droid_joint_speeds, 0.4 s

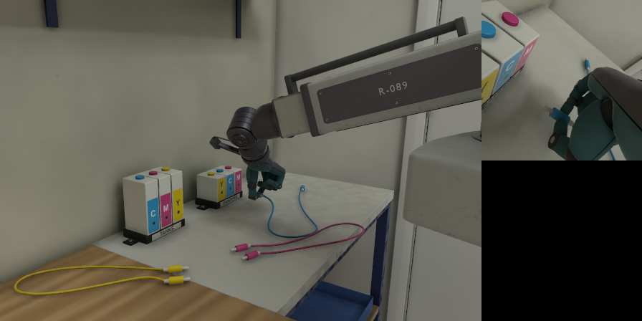R joints -18 72 50 -40 -71 101, 597 59 29, 7 2 -100, 36 -93 1, 0, tips 17 37 104, 19 58 103, 7 33 70, -7 29 64, -17 31 57. Torso joints 689. Base. Camera -175 693 378, 78 -58 -24, -60 -80 0

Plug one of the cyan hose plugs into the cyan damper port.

[0.00, 0.00, 0.002, 0.00, 0.00, 0.00, 1.00, 0.000, 0.000, 0.000, 0.000, 0.000, 0.000, 0.000, 0.000, 0.000, 0.000, 0.000, 0.000, 0.000, 0.000, 0.000, 0.000, 0.000, 0.000, 0.000]
